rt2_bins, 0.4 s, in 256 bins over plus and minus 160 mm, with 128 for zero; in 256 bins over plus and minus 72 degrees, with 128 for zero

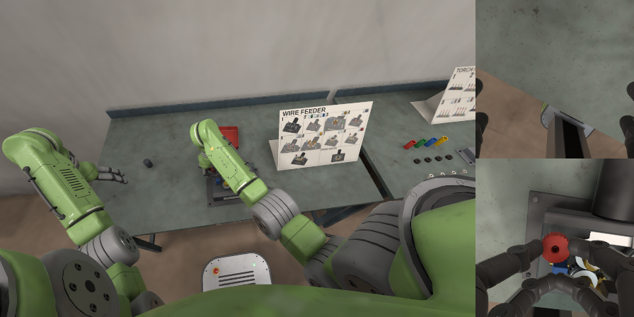R 485 38 127, 1 0 -100, 17 -99 0, 19, tips 18 -16 145, 18 19 146, -18 5 145, -18 -4 145. L 419 424 220, 0 0 -100, 49 -87 0, 126, tips 18 74 147, 18 -74 147, -18 -74 147, -18 74 147. Base. Head -8 58. Camera 104 -7 830, 52 -8 -85, -14 -99 0

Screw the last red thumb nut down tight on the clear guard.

0 129 135 128 128 128 71 247 128 128 128 128 128 128 128 128 128 128 128 128 128 128 128 128 128 128 0 128 128 128 128 128 128 128 128 128 128 128 128 128 128 128 128 128
